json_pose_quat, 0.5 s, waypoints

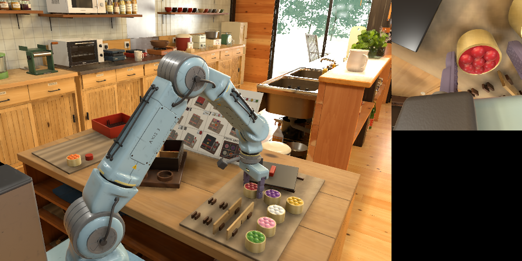R 534 -165 35, 0 0 -100, -49 -87 0, 61. Base. Camera -305 -529 563, 77 53 -36, 57 -82 2
{"arm": {"position": [0.534, -0.165, 0.035], "rotation": [0.001, -0.967, 0.255, -0.001], "gripper": 0.061}, "base": [0.000, 0.000, 0.000]}

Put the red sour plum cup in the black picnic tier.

{"arm": {"position": [0.534, -0.164, 0.035], "gripper": 0.047}}
